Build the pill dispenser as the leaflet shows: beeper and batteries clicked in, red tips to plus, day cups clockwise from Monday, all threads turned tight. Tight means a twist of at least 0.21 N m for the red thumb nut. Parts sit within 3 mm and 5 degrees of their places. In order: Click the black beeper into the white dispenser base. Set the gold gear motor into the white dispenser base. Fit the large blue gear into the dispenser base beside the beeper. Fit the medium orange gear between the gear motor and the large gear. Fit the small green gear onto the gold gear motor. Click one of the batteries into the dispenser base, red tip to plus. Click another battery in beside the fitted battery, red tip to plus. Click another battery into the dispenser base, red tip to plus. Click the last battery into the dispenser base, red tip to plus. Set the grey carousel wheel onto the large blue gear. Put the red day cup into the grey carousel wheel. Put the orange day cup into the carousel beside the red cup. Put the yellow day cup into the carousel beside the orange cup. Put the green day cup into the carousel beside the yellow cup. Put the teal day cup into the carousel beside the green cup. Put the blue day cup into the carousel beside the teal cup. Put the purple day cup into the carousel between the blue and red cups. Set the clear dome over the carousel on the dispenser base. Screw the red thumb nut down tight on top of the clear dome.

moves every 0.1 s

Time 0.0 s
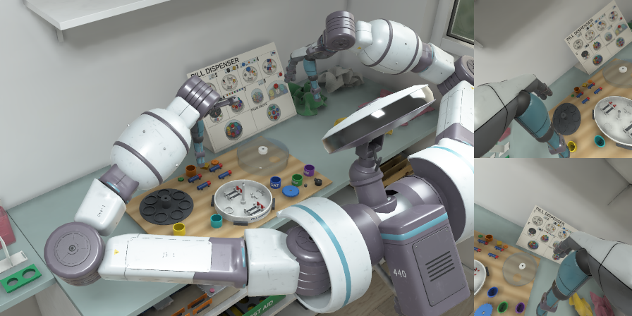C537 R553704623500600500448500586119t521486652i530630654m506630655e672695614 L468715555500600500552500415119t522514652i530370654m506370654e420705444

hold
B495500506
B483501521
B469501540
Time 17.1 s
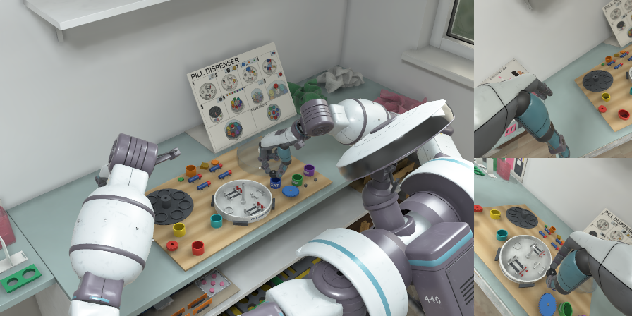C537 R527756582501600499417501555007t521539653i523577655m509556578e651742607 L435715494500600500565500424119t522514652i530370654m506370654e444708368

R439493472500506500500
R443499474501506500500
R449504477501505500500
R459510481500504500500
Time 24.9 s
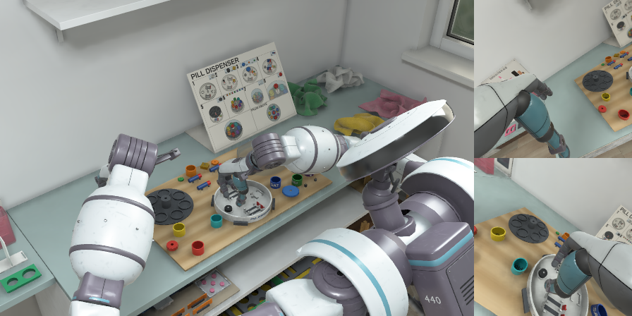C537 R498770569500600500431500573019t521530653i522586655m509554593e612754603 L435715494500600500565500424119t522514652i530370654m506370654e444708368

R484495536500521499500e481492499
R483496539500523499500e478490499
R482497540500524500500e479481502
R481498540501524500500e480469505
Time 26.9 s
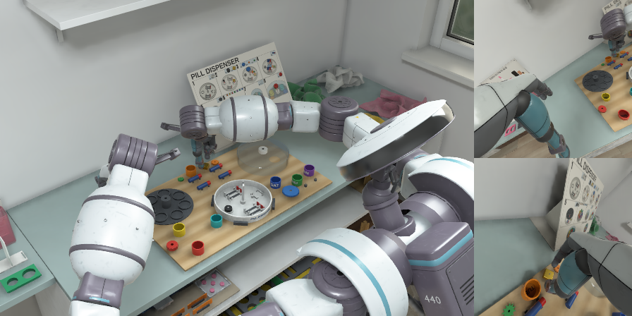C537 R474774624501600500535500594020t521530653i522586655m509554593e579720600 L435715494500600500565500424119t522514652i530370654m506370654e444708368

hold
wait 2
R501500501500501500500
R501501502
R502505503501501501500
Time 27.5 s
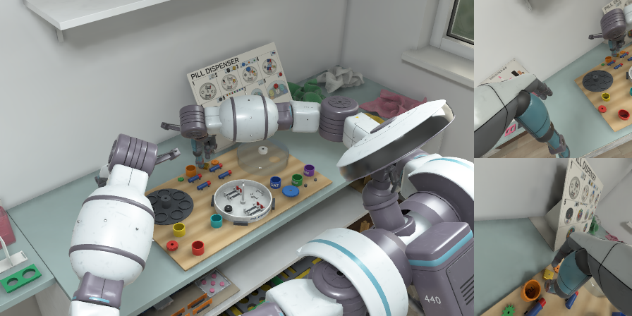C537 R474774624501600500536500593020t521530653i522586655m509554593e579721600 L435715494500600500565500424119t522514652i530370654m506370654e444708368

R502509503501501501500
R502511502
R500510501t500502500i500497500
R499508500t500505500i501494500
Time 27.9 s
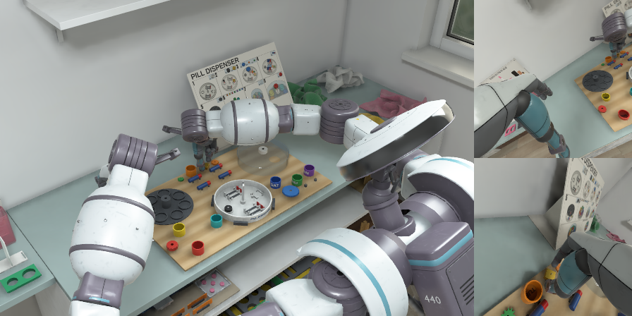C537 R475778625500600501537499593018t522531653i522585655m509554593e580723600 L435715494500600500565500424119t522514652i530370654m506370654e444708368

R499506499t500505500i501494500
Rt500504500i501494500
Rt500504500i501493500
Ri501493499
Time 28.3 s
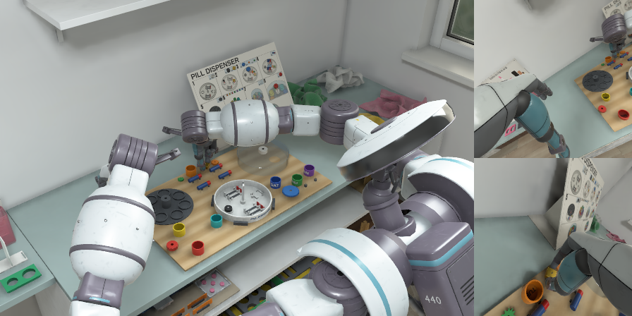C537 R475778625500600501537499593010t522536653i523580656m509554593e580723600 L435715494500600501565500424119t522514652i530370654m506370654e445708368

Rt500504500i501492499
Rt500499500i501496499
Rt500503499i501493498m500500499
Rt500507498i501490497m500500496
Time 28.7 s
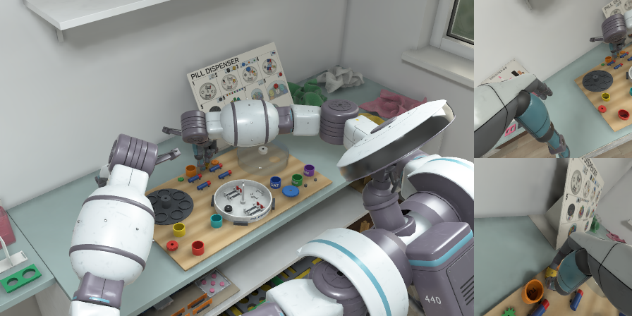C537 R475779625500600501537499593009t522536653i524577655m509554592e580723600 L435715494500600500565500424119t522514652i530370654m506370654e444708368

R500500500t501510497i501490497
R500494500m500500496
R503487498500498500500t501509498m500500496
R507480494500495500500m500500496e511487506
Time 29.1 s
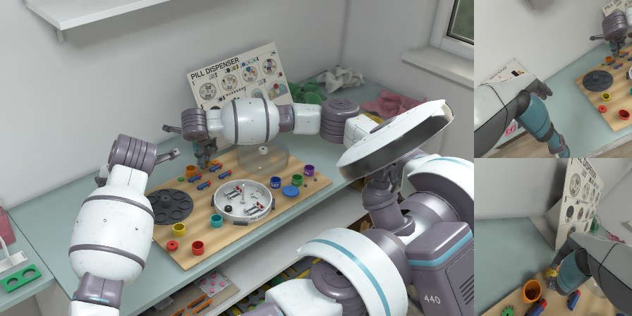C537 R475776624500600501535499594008t521537653i524577655m509554587e580722600 L435715494500600500565500424119t522514652i530370654m506370654e444708368

R515480488500491500500m500500496e520488510
R521481482500486500500e529490513
R528487476499482500500m500500496e541493516
R532490472499479500500e546493516
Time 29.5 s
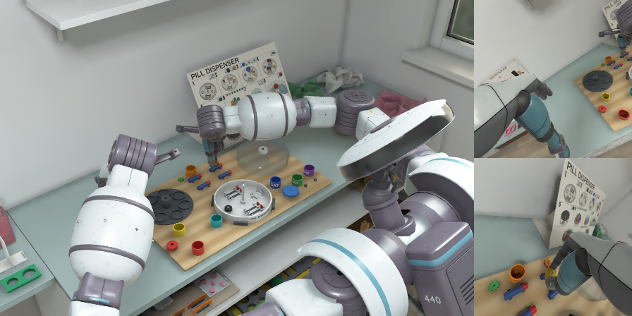C537 R484769617500600501515499599008t521537653i524577655m509554582e592718605 L435715494501600501565500424119t522514652i530370654m506370654e445708368

R535494470499477499500m500500496e550495515
R536496468499475499500e549497512
R536499468499475499500m500501498e550498510
R536501468499476500500e550499508
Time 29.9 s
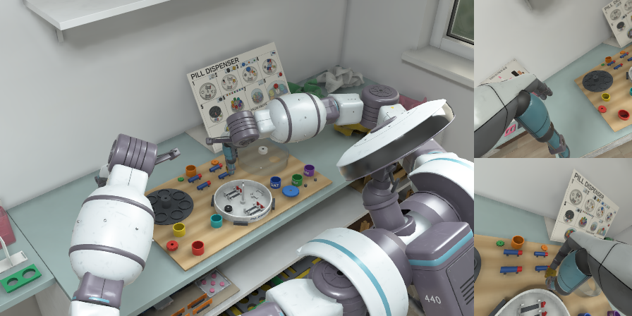C537 R498768604501600501482499598008t521537653i524577655m509555579e611717610 L435715494500600501565500424119t522514652i530370654m506370654e445708368

R535503469499476500500e549501506
R534504471499477500500e545502503
R531505473499479500500e541502501
R527507476499482500500e537503500
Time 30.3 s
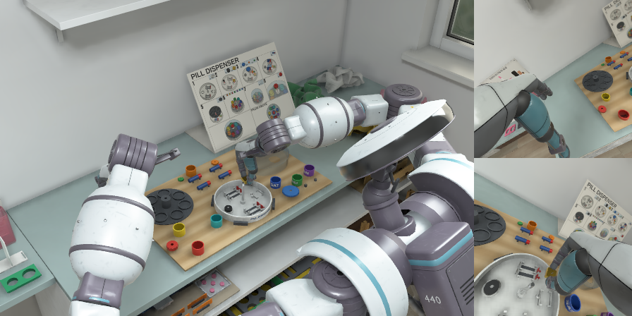C537 R511770593500600502453499588008t521537653i524577655m509555579e629717612 L435715494500600501565500424119t522514652i530370654m506370654e445708368

R522509480499485499500e531504500
R517510485499488499500e523504499
R511510490499492500500
R506509495499496500500
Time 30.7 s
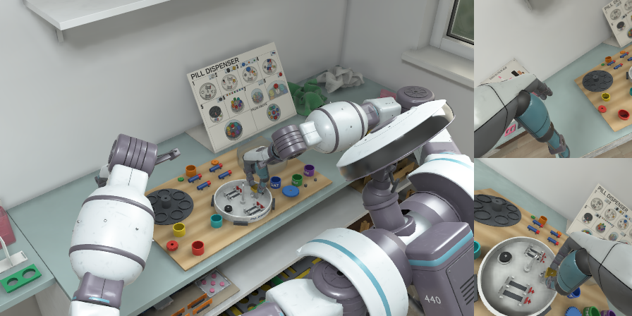C537 R517774587501600501441499581008t521537653i524577655m509555579e639719612 L435715494500600501565500424119t522514652i530370654m506370654e445708368

R503507498499498500500
R501504499
R500501500499500500500
hold
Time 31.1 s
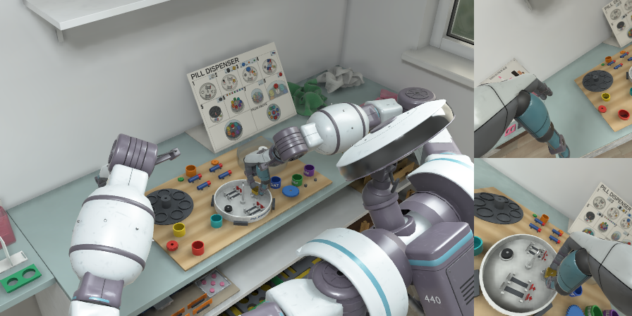C537 R518776587501600500440501580008t521537653i524577655m509555579e640720612 L435715494500600500565500424119t522514652i530370654m506370654e445708368

R500500500
hold
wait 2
R500501500501501499500
R501503500504504498500
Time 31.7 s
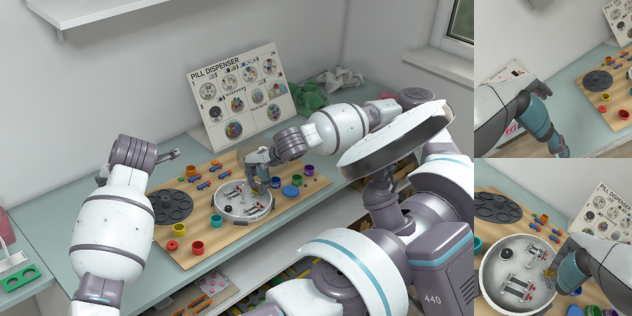C537 R518776587502600501441500581008t521537653i524577655m509555579e640720612 L435715494500600500565500424119t522514652i530370654m506370654e444708368

R501505499506504498500
R500505498507502498500
R500504498505501499500
R500502497
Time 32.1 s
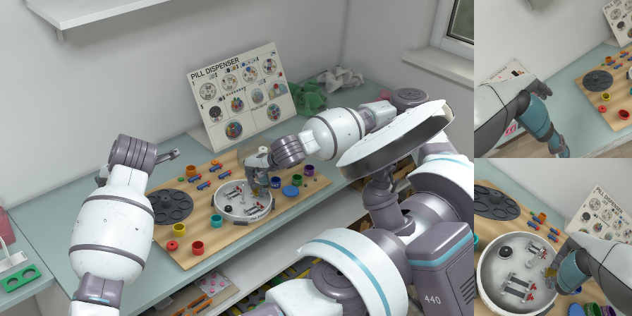C537 R518777587504600509444495582008t521537653i524577655m509555579e636720612 L435715494500600500565500424119t522514652i530370654m506370654e444708368

R500502498499500500500t502509498
R499501500496500500500
R500502503493500500500
R500502503491500501500
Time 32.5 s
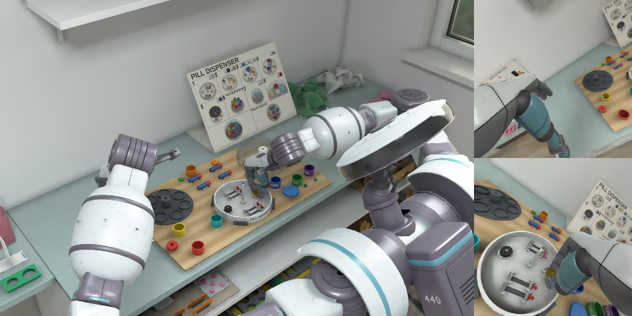C537 R518778586504600502444500583008t522537653i524576655m509555579e636721612 L435715494500600500565500424119t522514652i530370654m506370654e444708368

R501502503492500501500
R500502502e506498500
R500502501
hold
